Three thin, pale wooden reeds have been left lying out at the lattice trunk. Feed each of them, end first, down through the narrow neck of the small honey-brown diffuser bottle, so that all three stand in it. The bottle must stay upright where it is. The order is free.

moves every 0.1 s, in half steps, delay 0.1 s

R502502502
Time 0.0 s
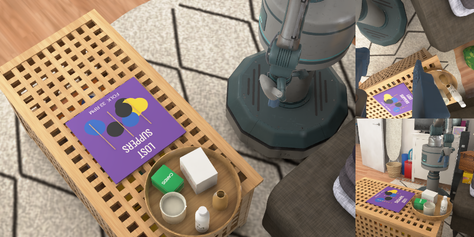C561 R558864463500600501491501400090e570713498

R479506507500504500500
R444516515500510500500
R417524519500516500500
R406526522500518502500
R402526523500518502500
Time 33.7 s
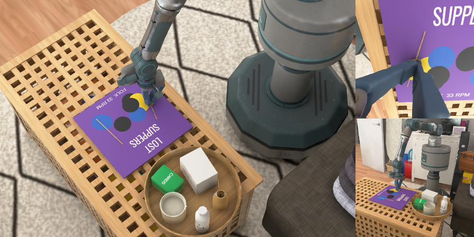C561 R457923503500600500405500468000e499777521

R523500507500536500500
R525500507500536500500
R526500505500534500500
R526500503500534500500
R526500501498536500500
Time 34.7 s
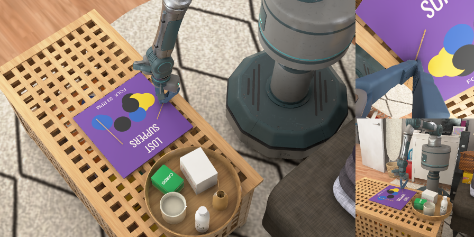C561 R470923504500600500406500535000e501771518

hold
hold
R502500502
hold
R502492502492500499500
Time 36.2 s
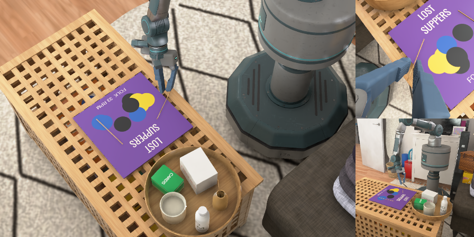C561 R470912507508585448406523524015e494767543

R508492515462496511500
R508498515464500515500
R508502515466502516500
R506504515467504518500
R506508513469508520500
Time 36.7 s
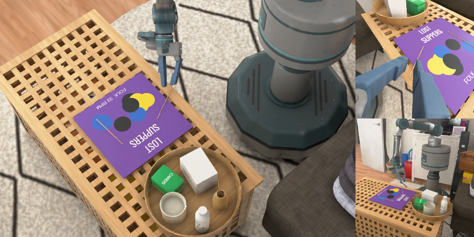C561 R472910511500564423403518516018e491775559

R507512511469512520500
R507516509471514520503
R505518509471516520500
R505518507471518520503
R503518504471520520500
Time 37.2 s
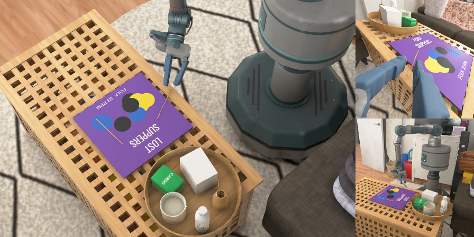C561 R473914514479539410403505524021e491793571

R502520502473520519500
R502516500480514512500
hold
hold
hold
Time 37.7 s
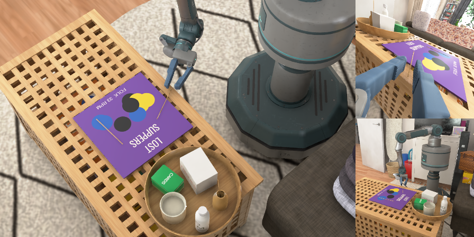C561 R473917514465521408406500535021e493810574

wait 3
R500502498
hold
R502502498
hold
hold
R502514484500504500500
R504526470
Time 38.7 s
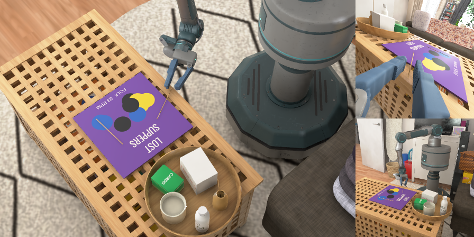C561 R473917514466521408406500535021e493810574

R503526476
R501518490500502502500
hold
R500510498502500500479
R500510498502500500500
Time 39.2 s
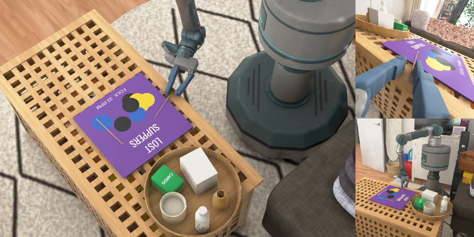C561 R474921509463520409407500537021e493815569

hold
hold
hold
hold
hold
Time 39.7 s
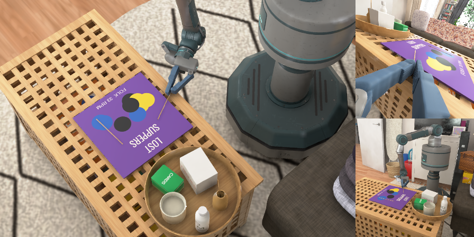C561 R474921509464520409407500537001e493815569

hold
R496474501508496499500
R492440501516492500500
R491410495522486501500
R494402487524480499500
R501402474528478500500
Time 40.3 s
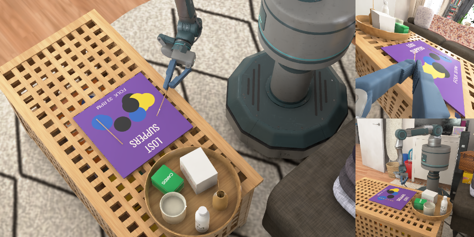C561 R472910509468529410405496532001e491797568

R509408459530478500500
R517416444530478500500
R523424434531478498500
R526436425531480498500
R529444419530482500500
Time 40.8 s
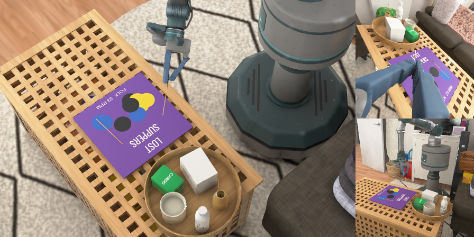C561 R475886497486554417401491511001e496758552

R531450415530482500500
R535454414530482500500
R535456414530482500500
R535458414530484502500
R535460414530486502500
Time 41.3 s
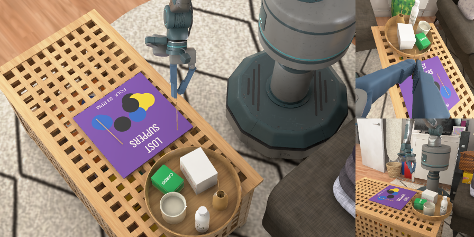C561 R483872474498576435401491491001e513734528

R540462412528486502500
R537464414528486504500
R537468418526488503500
R539470418526488503500
R541472419526488503500
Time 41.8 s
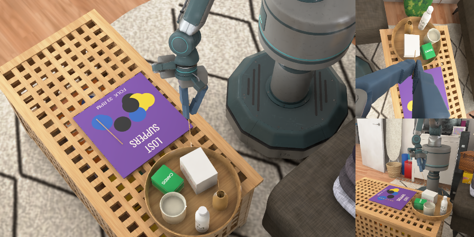C561 R493862450503591458403492476001e532725511

R543472417526488503500
R543472417526488505500
R543474415528488506500
R545478415528488506500
R547492415525486507500
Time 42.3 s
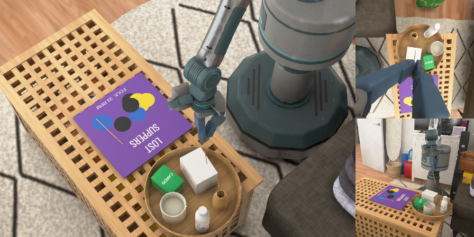C561 R504854426502598482407496463001e545728495

R545508417523486507500
R535540434521488507500
R522566456517490506500
R511570479510494503500
R505554495
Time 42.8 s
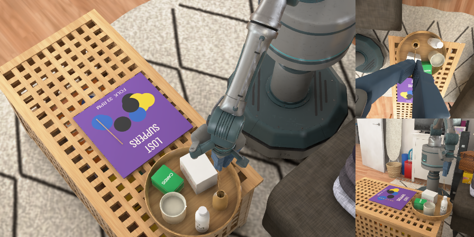C561 R514862406497600506413500451001e551751476

R504530503
hold
hold
hold
hold
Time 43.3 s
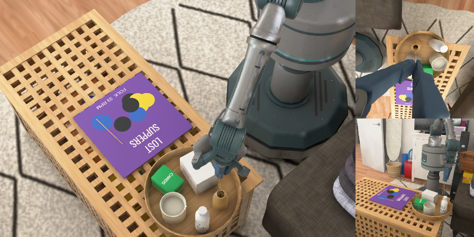C561 R514868406497600506413500451001e551753475

hold
hold
R501500504
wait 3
R500516500
R500534498
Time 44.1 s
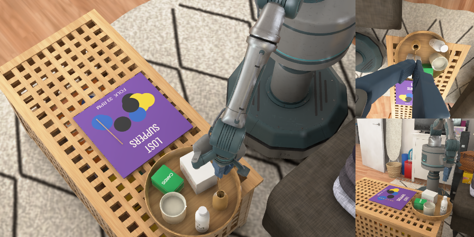C561 R514868406497600506413500451001e551753475

R503546494
R505548495
R505554493
R507560493
R507560493
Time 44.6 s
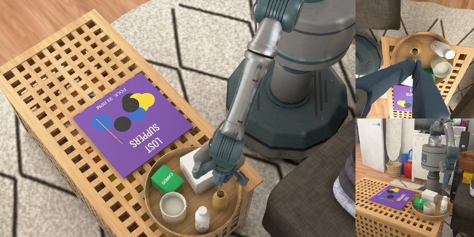C561 R515881404497600506413500451001e550762472

R505554495
R503542496
R503530496
R504520499
R504514501500500500510
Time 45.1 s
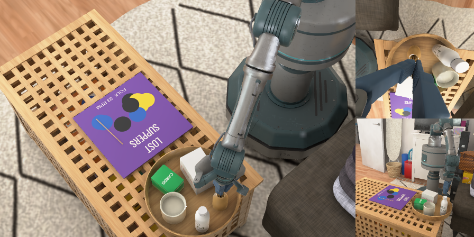C561 R515893403497600506413500451001e550773469

R502506502500500500508
hold
hold
hold
hold
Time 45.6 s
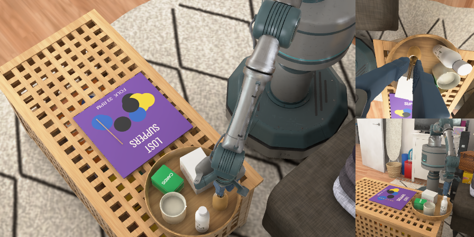C561 R516894403497600506413500451014e550774469

hold
R502460500
R495424505
R471422522496498503500
R442450543495496505500
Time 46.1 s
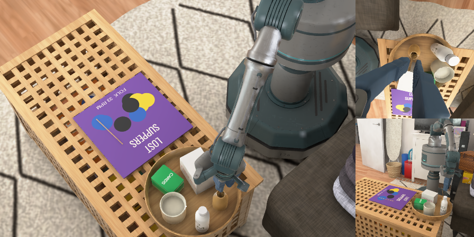C561 R514884404496600505413499451014e550767470

R422482556495494505500
R416508560493492505503
R413522561493492507500
R413524561493494507495
R415526562493494507500
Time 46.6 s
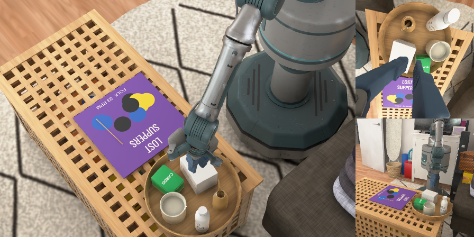C561 R490883420491600498417491445017e537758481

R415526562493492509491
R415526562493492509500
R413524561493494507500
R413524561493494507500
R414524559493494509494
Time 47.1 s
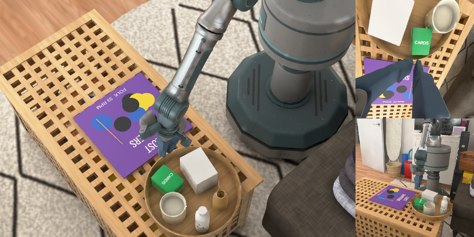C561 R468890435486599491421483441006e526760489

R415526562493494509500
R415526562493492507500
R413524561493492507500
R415524562495494507500
R416526560493494509500
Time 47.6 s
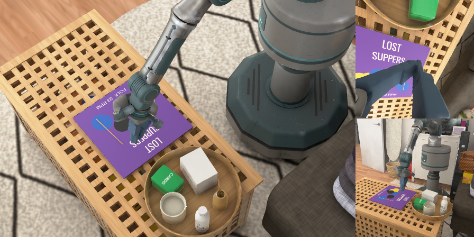C561 R444897452481597484427475437000e513767501

R416530560493494509500
R418538558493494509500
R425548553493494507500
R444558543
R462564529
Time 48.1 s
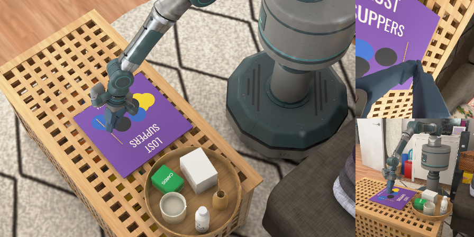C561 R422908467476594477432467435000e502782513

R482558514
R495546505500500502500
R500524500
hold
hold
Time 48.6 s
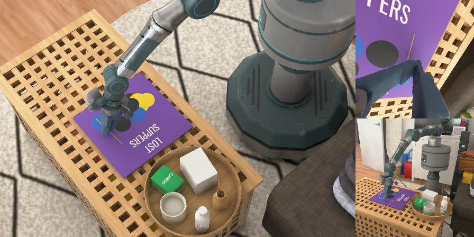C561 R418919469476594477432466435000e500798516

hold
hold
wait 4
R505512505
R505524507500498502500
R505526507
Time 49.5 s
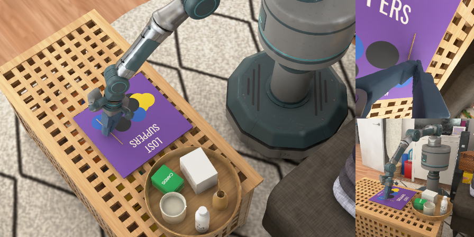C561 R419921470476594477432466435000e500799516

R504518503
hold
hold
R502500502
R505498505
R511496511
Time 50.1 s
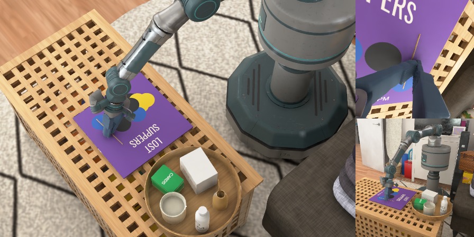C561 R419924470475594476433466434000e501802517

R516496516500500498500
R527498526507500493500
R538502535514500488500
R547500544516500482500
R554500551521500477500
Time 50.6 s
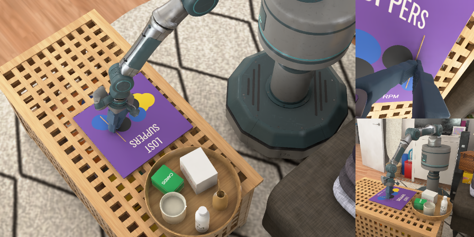C561 R425923476480596481432472433000e500795517

R555500556523500477500
R557500556523500477500
R555500554516500484500
R550500549509500491500
R543500540
